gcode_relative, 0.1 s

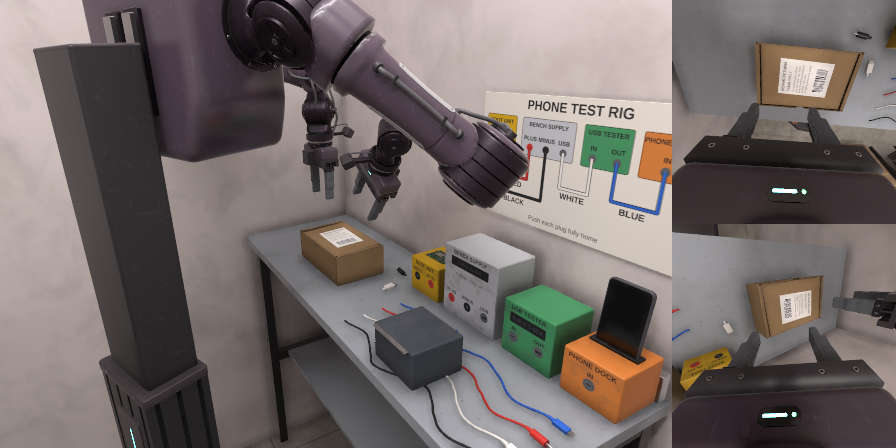R 424 -38 216, 19 54 -82, 29 77 57, 70. L 471 144 202, 0 0 -100, -35 -94 0, 70. Base. Camera -369 -681 546, 69 64 -35, 67 -74 -5

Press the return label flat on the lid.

M2
